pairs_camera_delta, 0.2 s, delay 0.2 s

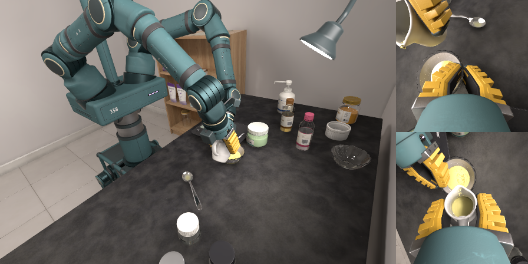R 78 38 604, 30 66 69, 77 26 -58, 47. L 75 53 702, -23 93 -27, -68 5 73, 1. Camera 459, -10 -85 -52

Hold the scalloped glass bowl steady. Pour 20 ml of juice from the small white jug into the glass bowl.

R: position x=-4 y=+1 z=-6 rotation rx=+1.7 ry=+0.6 rz=-1.4 grip=-10 | L: position x=+0 y=+1 z=+0 grip=+19
